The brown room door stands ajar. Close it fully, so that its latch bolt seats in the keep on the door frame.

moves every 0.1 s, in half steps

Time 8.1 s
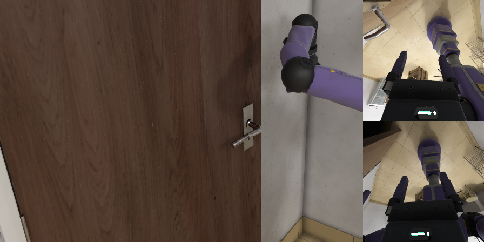C529 R633660622500600500599500513068e686622604 L573668597499600500599501512068e561630543

R503500498 L502498496
hold
Le507482500
Le512472499
R505498496 L498502494502504506500
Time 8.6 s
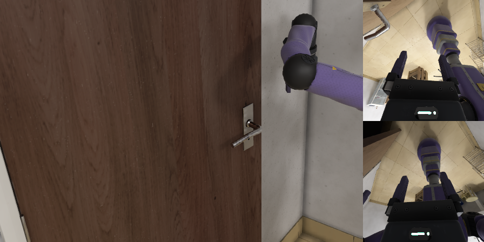C529 R633660622500600500599500513068e686623604 L573668597500600500599500512068e563627542

L492506489505512514500
L478514481507518522500e491522482
L468520474508520527500e486540475
L466522471509522528500e489544468
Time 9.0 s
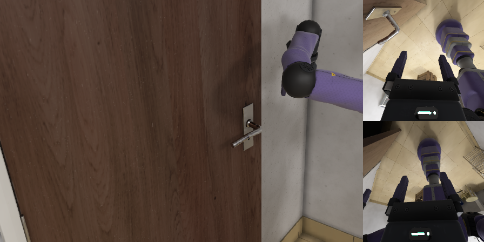C529 R634660622500600500599500513068e686622604 L568671594485599506599515501068e561633537

L464524472509524528500e501518457
L462526469507522530500
L459528465507522530500
L458528467509524528500
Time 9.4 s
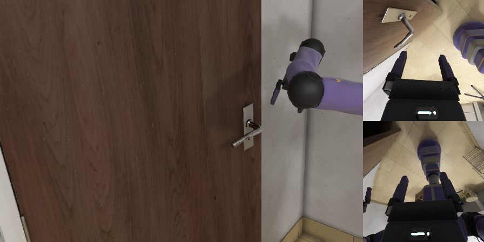C529 R634660622500600500599500513068e686623604 L559677588466593516592536485068e563631525

L456528468509524528500
L456528471507522530482
L455526473508522531500
L456526475510524530500
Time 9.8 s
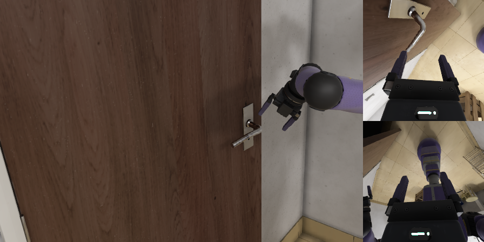C529 R633660622500600500599500513068e686623604 L549684582451582530578556473066e570627515

L456528478510524530500
L456528481510524530500
L454528485509522528500
L456528491507522530500
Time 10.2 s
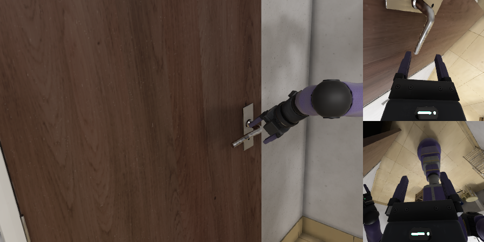C529 R634660622500600500599500513068e686623604 L539691578442568545558573465050e572629509

L462526499508524531500
L469520506509522528500
L480512510507518522500
L489504508505512516500
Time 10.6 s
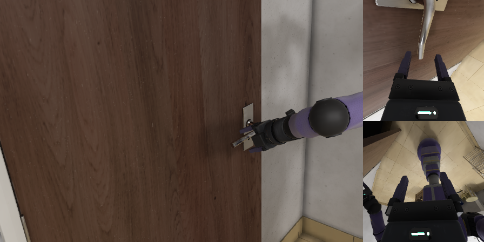C529 R633660622500600500599500513068e686623604 L532696579438553559536585462050e571639506

L495500504
hold
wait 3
L503498498
L505496496
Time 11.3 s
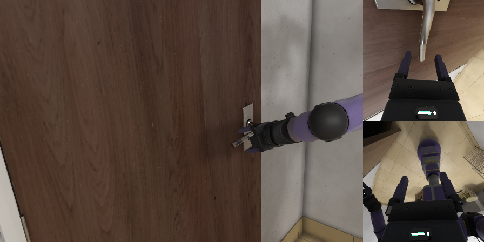C529 R634660622500600500599500513068e686623604 L531696580438550560533586462050e571640506

hold
hold
hold
L493506508501500502490
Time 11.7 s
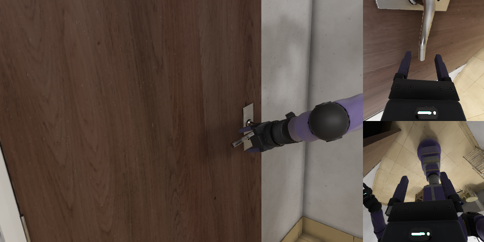C529 R634660622500600500599500513068e686623604 L531696580438550560532587462050e571640506

L483514518501500502480
L480516520
L483514520500500500489
L488510514
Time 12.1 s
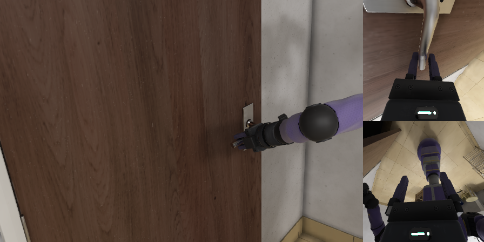C529 R633660622500600500599500513068e686623604 L526700585438550561532587462022e567644511

L493508508500500500478
L497504502
L498502501
L500504500502500499500
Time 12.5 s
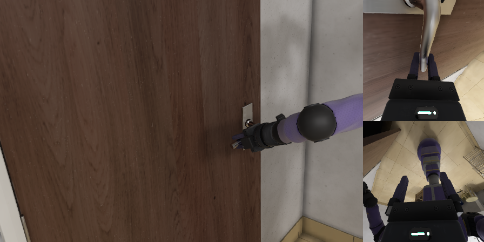C529 R634660622500600500599500513068e686623604 L525700586438550561533587463018e566644512

L501508502505500496500
L501516504510500487500
L500522510516500481500
L496524515519498478500
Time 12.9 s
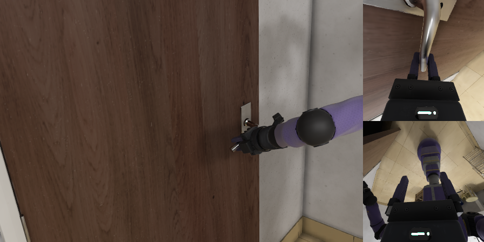C529 R634660622500600500599500513068e686623604 L525704588443550565544585473017e565647513

L496526521520498477500
L493528528522498476500
L491526532524496475500
L489524536522496476500
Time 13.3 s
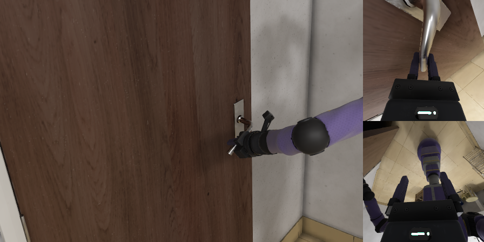C529 R634660622500600500599500513068e686623604 L523709595451548573562578490018e564655516

L487522537520496477500
L487518532517494482500
L485514526512494489500e493518530
L484510522510494493500e483488548
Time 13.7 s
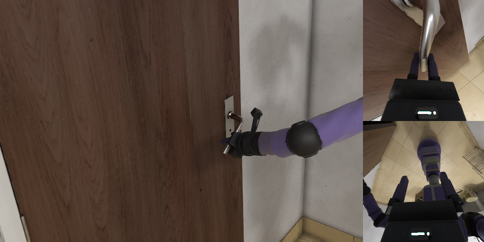C529 R634660622500600500599500513068e686623604 L519713604453545576572569503018e562662523

L478508524506494495500e479468566
L476506528505494496500e483472570
L475506526502494499500
L478504524500496503500
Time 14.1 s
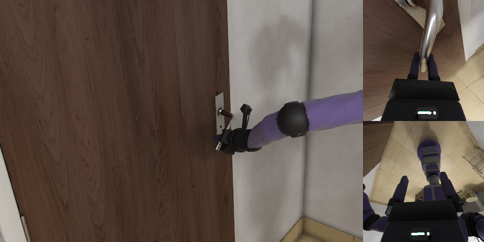C529 R633660622500600500599500513068e686623604 L512713610451544575574567510017e558656537

L482504519498496504500
L486504515
L491504512497498502500
L493504508498498501500e504504522
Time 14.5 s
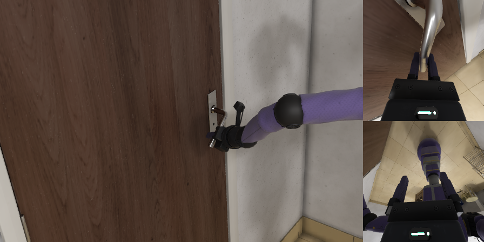C529 R633660622500600500599500513068e686623604 L508713614448543574573567512017e558655545

L498504504e503510510
L503504500497500502500
hold
hold
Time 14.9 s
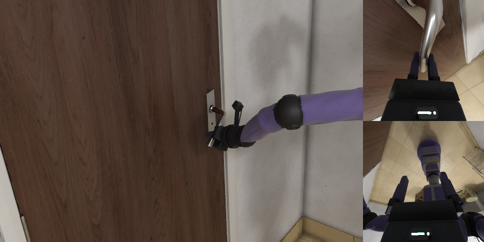C529 R634660622500600500599500513068e686623604 L507713615448544573573567513017e558656546

hold
L503504500
L500504503
L496504505
L502498499500500500500
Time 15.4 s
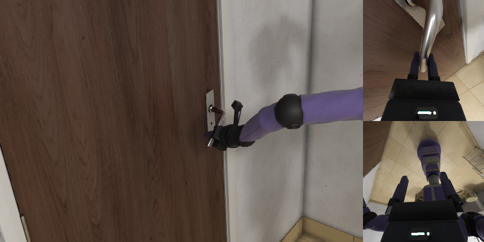C529 R634659622500600500599500513068e686623604 L507713615448544573573567513017e558656547

hold
hold
hold
hold
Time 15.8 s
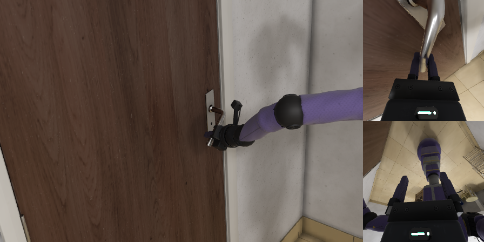C529 R634660622500600500599500513068e686623604 L507713615448544573574566513017e558656546

hold
L498490494487500512500
L493482488477500522500
L492478486472502526500
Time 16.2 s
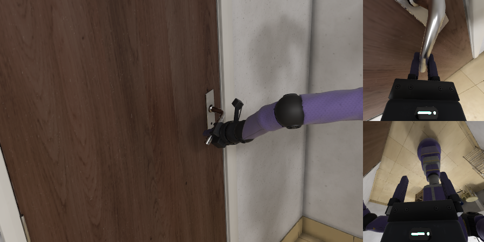C529 R634660622500600500599500513068e686623604 L505710613443547568568574506017e558655544

L493476488469502526500
L493474488469502526500
L494472489469502526500
L496474491472502526500
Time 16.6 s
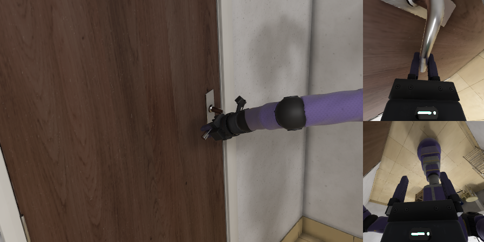C529 R633660622500600500599500513068e686623604 L504705611435551557554583488017e558654541

L497476492476502521500
L500480493480502517500
L501486494485502514500
L502488496488502511500
